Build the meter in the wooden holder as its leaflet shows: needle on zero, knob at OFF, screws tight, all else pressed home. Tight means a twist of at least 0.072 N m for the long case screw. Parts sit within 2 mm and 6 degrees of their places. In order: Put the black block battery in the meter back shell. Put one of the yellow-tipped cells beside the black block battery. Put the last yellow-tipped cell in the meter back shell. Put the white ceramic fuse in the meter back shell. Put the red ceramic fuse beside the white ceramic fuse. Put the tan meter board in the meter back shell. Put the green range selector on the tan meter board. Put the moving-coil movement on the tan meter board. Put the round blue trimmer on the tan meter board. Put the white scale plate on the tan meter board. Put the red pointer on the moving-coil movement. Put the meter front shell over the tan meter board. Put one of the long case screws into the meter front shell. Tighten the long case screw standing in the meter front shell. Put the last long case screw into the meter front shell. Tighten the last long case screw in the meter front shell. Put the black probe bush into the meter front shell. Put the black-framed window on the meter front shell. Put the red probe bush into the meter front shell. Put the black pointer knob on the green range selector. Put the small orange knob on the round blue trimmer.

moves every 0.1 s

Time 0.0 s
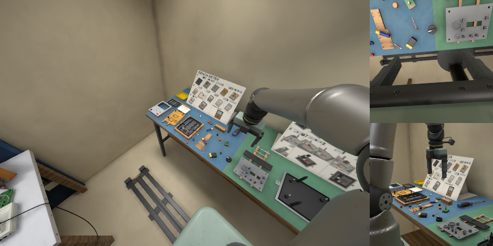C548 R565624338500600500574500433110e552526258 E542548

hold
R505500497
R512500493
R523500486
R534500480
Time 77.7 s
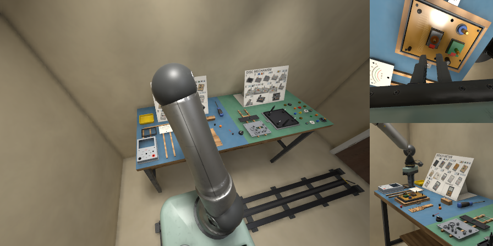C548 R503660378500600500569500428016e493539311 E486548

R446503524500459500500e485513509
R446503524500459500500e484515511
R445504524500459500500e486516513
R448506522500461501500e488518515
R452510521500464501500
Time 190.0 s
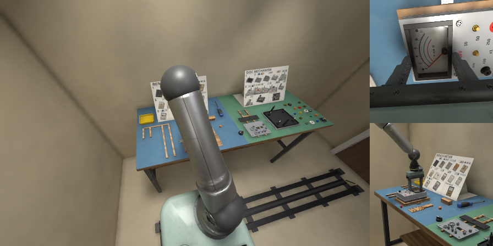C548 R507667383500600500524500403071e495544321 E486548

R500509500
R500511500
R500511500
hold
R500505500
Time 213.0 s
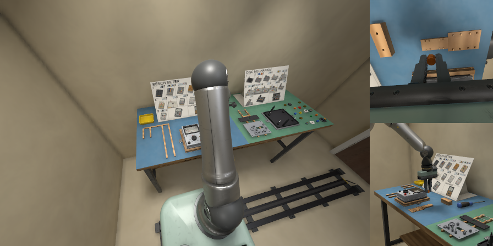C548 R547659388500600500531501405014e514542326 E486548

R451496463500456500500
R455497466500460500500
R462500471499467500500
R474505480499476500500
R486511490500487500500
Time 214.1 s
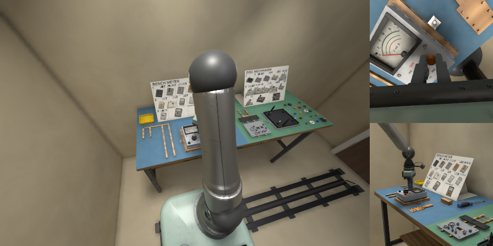C548 R524661370500600500586500449014e512533313 E486548

R497505495
R497505496
R499505498
R500505499
R500504500
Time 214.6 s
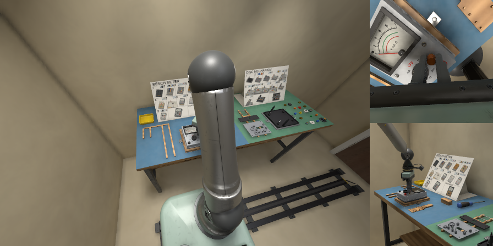C548 R523663369500600500586500449014e512534314 E486548

R500504500
R500503500
R500502500
hold
hold
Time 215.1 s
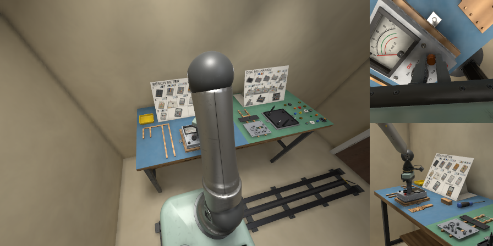C548 R523665369500600500586500449014e512534315 E486548

hold
R500505500
R500510500
R500508500
R500506500
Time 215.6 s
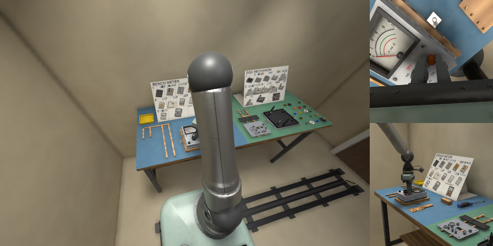C548 R523666369500600500586500449014e512535316 E486548

R500503500
R500500500
hold
R500500500
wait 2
R500500500500500500510
R500500500500500500507
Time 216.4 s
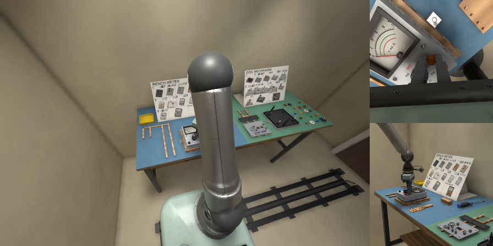C548 R523666369500600500586500449019e512535315 E486548

hold
hold
R500496500
R500489500
R501479499
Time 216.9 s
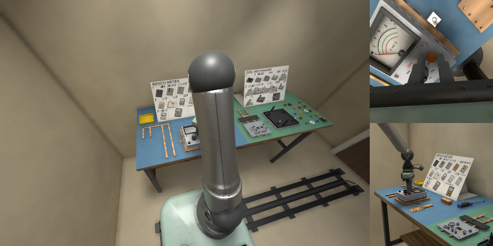C548 R523663369500600500586500449021e512534314 E486548

R502469497
R505463494
R509462489
R512467486
R512474486
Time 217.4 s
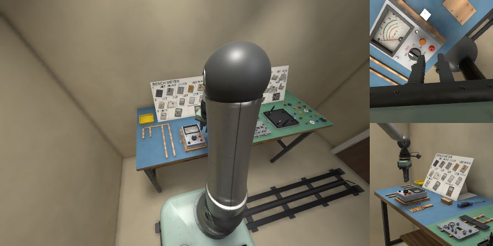C548 R527644364500600501586500449021e517526298 E486548

R510481488
R507487491
R504493495
R502498498
hold
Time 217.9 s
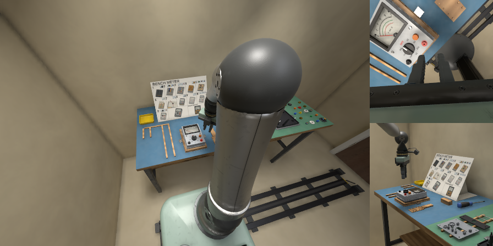C548 R530639360500600500586500449021e521523290 E486548

hold
hold
hold
hold
hold
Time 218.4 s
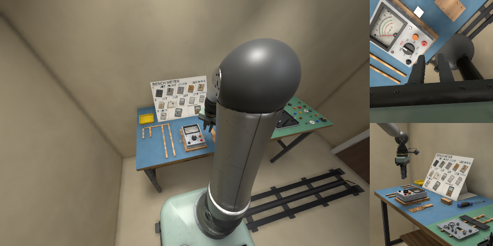C548 R530639360500600500586500449021e521523290 E486548

hold
hold
hold
hold
hold
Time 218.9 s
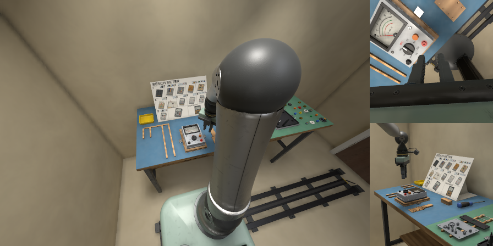C548 R530639360500600500586500449021e521523290 E486548

done
